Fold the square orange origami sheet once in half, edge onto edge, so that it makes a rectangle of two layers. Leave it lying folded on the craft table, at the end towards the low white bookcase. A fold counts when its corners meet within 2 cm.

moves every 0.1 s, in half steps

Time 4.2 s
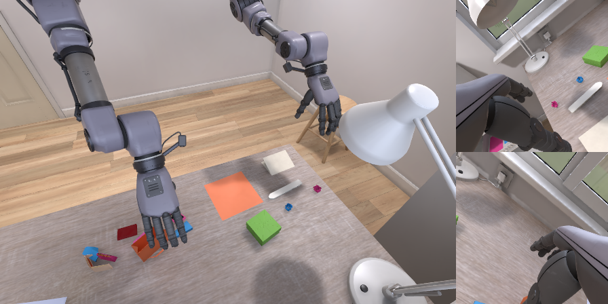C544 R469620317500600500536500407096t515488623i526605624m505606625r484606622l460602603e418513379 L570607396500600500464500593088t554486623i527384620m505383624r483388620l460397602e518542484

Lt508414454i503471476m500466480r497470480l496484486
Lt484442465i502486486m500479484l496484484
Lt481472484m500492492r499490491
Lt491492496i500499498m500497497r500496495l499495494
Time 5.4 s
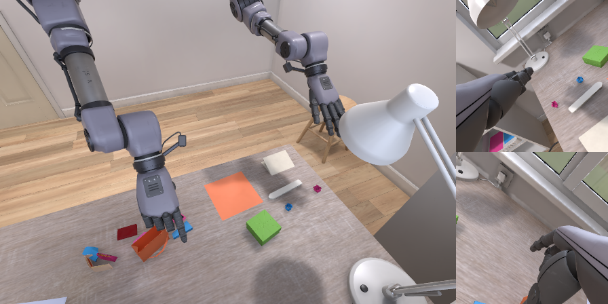C544 R469620317500600500536500407071t515488623i526604625m505544581r489539573l474536575e418513379 L570606396500600500464500593029t556396574i530357597m505347602r480356597l456381589e518542484

Ri500501500m500499494r500501493l499502486
Ri500499501m500500495r500500498l500501494
R499496488495502497500t500503501i499492501m500500497 L495496495500504500500
R497488468487506491500t500507501i499488501 L484488488498510499500
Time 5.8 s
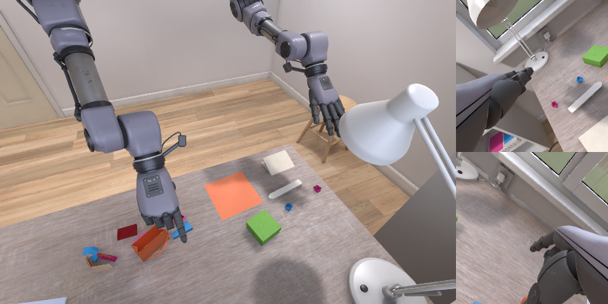C544 R469620316501600499536498407069t515488623i525601626m505544575r489540566l473538560e418513379 L570606395500600500465500594029t556396574i530357597m505347602r480356597l456381589e518542484

R495478450479508485500t500510501i499488500 L476478482498516499500
R492470442474508482500t500510501i499490500e488508501 L469476479498520499500
R493464438473508478500t500510500i499490500e479524514 L468472474498524499500
R494458439473508476500t500511500i499490500e473538524 L466472474497524497500
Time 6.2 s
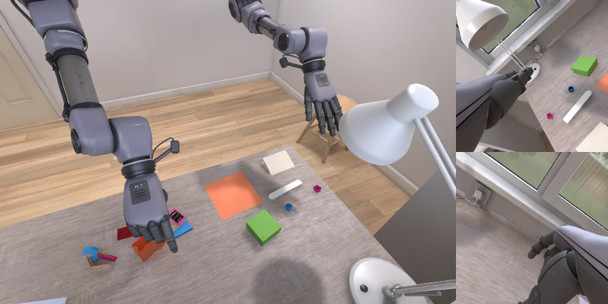C544 R468613303513597481529478407048t515501625i524586626m505543574r489540566l473537560e414517380 L564601390501600498479503598029t556396574i530357597m505347602r480356597l456381589e516543483

R490456447473506476500t500510500i499490500e473534524 L466472474495524497500
R490450449471502477500t500510500i499490500e478526518 L466472474496522499500
R492446455472500474500t500510500i499489500 L468470474498522499500
R491440461474498474500t500509500i500495500 L466472476498524499500
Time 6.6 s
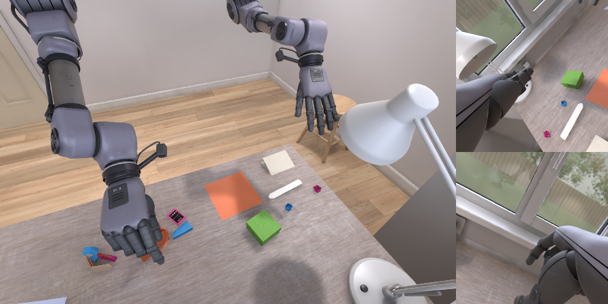C544 R467602292530587462520455413029t515514625i523573626m505543574r489540566l473537560e409522383 L556595385503600495496506600029t556396574i530357597m505347602r480356597l456381589e515544481

R490440470474494474500t500508500i500495500e475528523 L466474476496524499500
R492438477477490475500t500509500i500496500e480532532 L468474475496522499500
R490434486479488475500t500502499i499494499e476534534 L470472475498522499500
R490430492479486475500t501513497i499484496m500500497r500500498l500500498e470530527 L468474475498522499500
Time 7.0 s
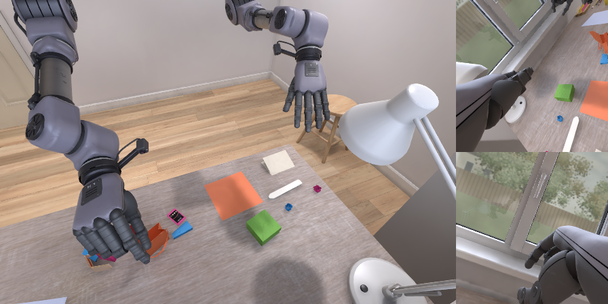C544 R466588286548572450515437424016t515524624i522566626m505543574r489540566l473537560e404528389 L549589379503600491514508599029t556396574i530357597m505347602r480356597l456381589e513544477

R488428501479482477500t500502500i500501500m500500499r500500499l500501500e467526524 L466472474498522499500
R491428513482478478500t500504500i500498500 L466470474496522499500
R490428524486472479500t499497501i500508502m500500502r500500501l500500501 L468472474496524499500
R489432534489470482500m500500501 L468472475497524497500
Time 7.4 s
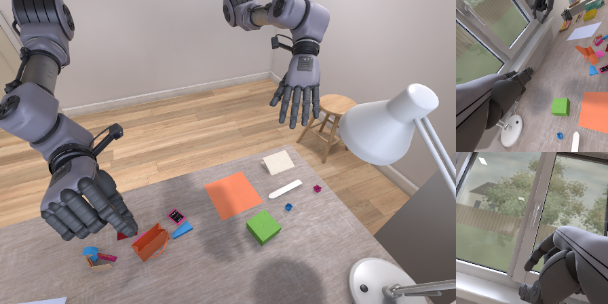C544 R465572288567556452516426435010t515528624i522563625m505543574r489540565l473538560e397533394 L542583373503599488531510595029t556396574i530357597m505347602r480356597l456381589e512544471

R489436542492468488500 L468472475497522497500
R486438554495464491500 L466472474496522499500
R484446562501464496500 L466472474498522499500
R482452569504464501500 L466472474498524499500
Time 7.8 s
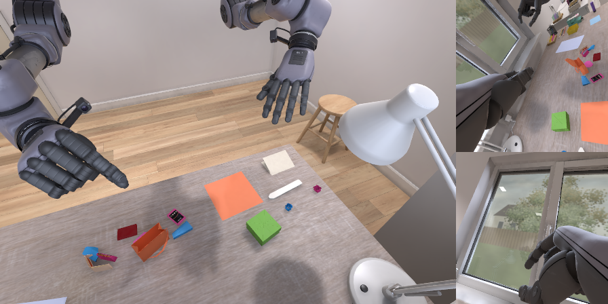C544 R462559300580551469527422443013t515526624i522567626m505543574r489540566l473538560e389538401 L535577368503599485547512588029t556396574i530357597m505347602r480356597l456381589e509543464

R479458574508466506500 L468472474498524499500
R474464578513468511500 L468472475498522499500
R468468581517472516500 L466472474496522499500
R466474580518476520500 L466472474496524499500
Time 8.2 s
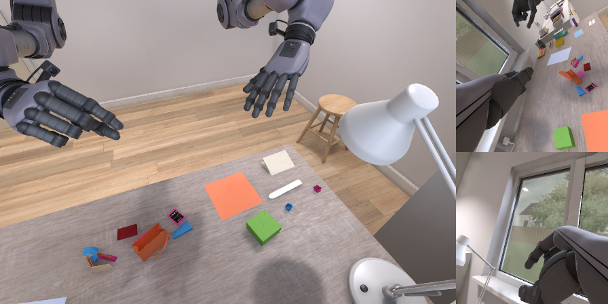C544 R457552315581557490543429445013t515526624i522567626m505543574r489540566l473538560e380541410 L529571363502599483560513579029t556396574i530357597m505347602r480356597l456381589e506542456

R463476578521482523500 L468472474497524497500
R460478573521488525500 L468472474497522497500
R460480567521494525500 L471474477498520499500
R464484558518498522500 L474478480498518499500
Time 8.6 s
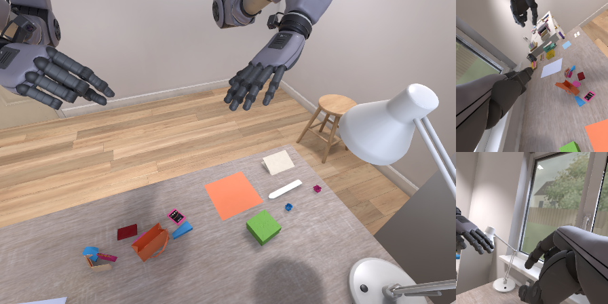C544 R447547334568573509562449440013t515526624i522567626m505543574r489540566l473538560e372543417 L521565356500598480574514566029t556396574i530357597m505347602r480356597l456381589e504540448

R475488538512500515500 L484484486498514499500
R490494515506500507500
hold
R502500499 L500500500
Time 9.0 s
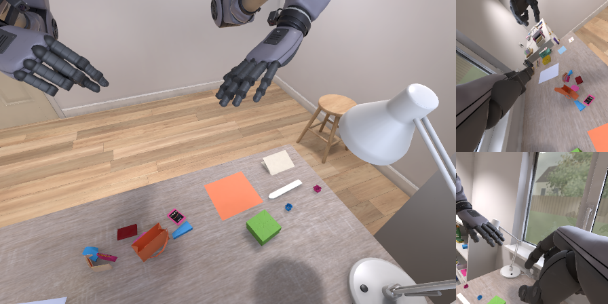C544 R444546339562577513565458437013t515526624i522567626m505543574r489540566l473538560e369543420 L519563355499598479578514561029t556396574i530357597m505347602r480356597l456381589e503539445

hold
L500500500 B499502499
B497507494
B494515488
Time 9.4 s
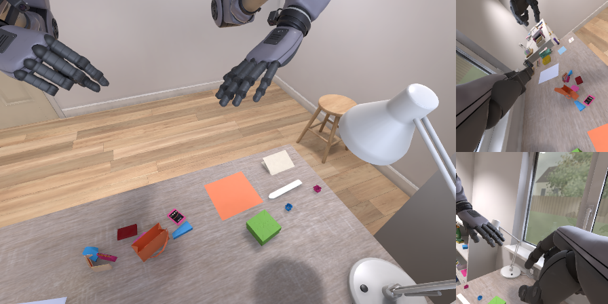C544 R443546340563577513565458437013t515526624i522567626m505543574r489540566l473538560e369543421 L519563355499598479578514561029t556396574i530357597m505347602r480356597l456381589e503539445

B490524481
B487532475
B485539470
B483545466
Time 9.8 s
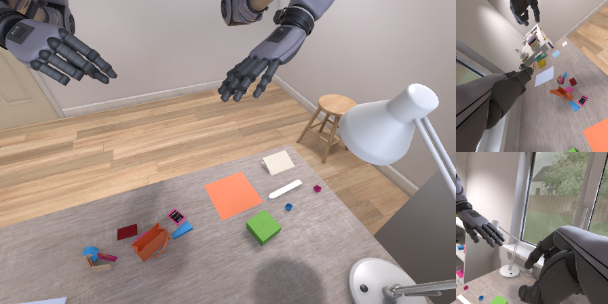C544 R444546347563577509561458433013t515526624i522567626m505543574r489540566l473538560e376543435 L520563358498598479582514556029t556396574i530357597m505347602r480356597l456381589e512539450

B480550461
B478556456
B478559454
B477562452
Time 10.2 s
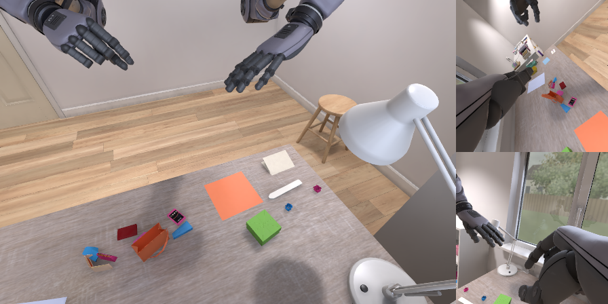C544 R448546365564577500551458425013t515526624i522567626m505543574r489540566l473538560e392543459 L525563365495598480589514544029t556396574i530357597m505347602r480356597l456381589e528539457

B476564451
B475566450
B476565450
B476564450
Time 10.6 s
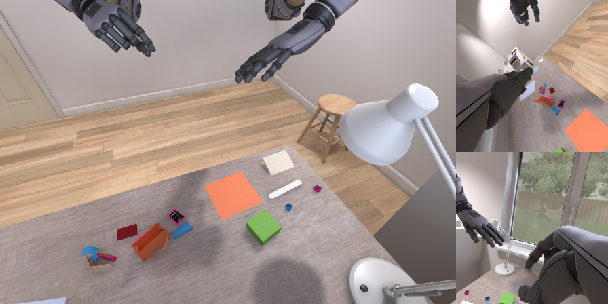C544 R456546384563577491539457419013t515526624i522567626m505543574r489540566l473538560e414543485 L532563372492598481594513530029t556396574i530357597m505347602r480356597l456381589e548539462

B477563451
B478559454
B479555457
B481550461
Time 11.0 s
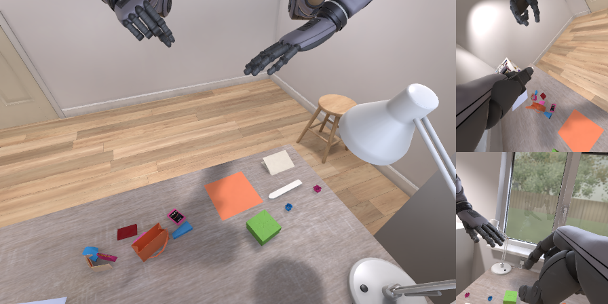C544 R465546400561577482528457414013t515526624i522567626m505543574r489540566l473538560e437543506 L538563377490598482598513517029t556396574i530357597m505347602r480356597l456381589e567539464

B483544466
B486536472
B488529477
B491521483
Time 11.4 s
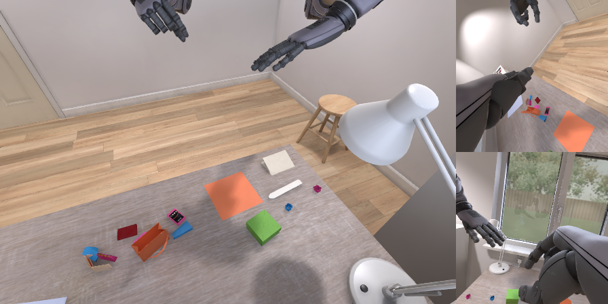C544 R472546409559577476520457412013t515526624i522567626m505543574r489540566l473538560e454543517 L543563380488598483599513508029t556396574i530357597m505347602r480356597l456381589e579539464

B494514489
B497506495
hold
hold
